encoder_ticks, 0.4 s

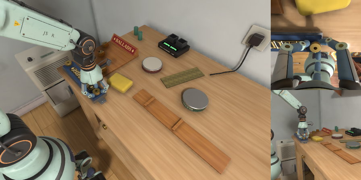R joints -8 -5 131 -1 47 128, 305 44 1036, 1 0 -100, -49 -87 -1, 37, tips 0 -28 145, 25 6 145, -17 19 145. Torso joints 277. Base. Camera 139 -393 1577, 43 46 -78, 73 -68 0
1958,1987,3534,2035,2579,3501,37,0,-28,145,25,6,145,-17,19,145,277,0,0,2048

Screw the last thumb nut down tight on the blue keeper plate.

1958,1986,3533,2035,2582,3501,43,0,-29,146,26,14,146,-25,15,146,277,0,0,2048
